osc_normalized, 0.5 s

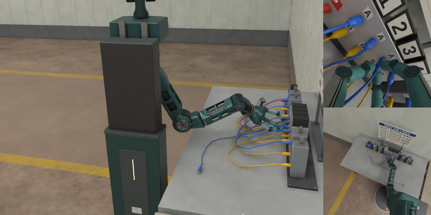R 227 -583 100, -1 -91 -41, -87 -20 46, 11, tips 0 -13 153, 15 9 153, -10 6 154. Base. Camera -1352 -496 874, 87 27 -40, 28 -96 -4

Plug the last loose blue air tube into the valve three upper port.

[0.000, 0.005, 0.000, 0.000, 0.000, 0.000, 1.00, 0.000, 0.095, -0.053, -0.115, -0.072, -0.074, 0.098, -0.056, -0.077, 0.000, 0.000, 0.000]
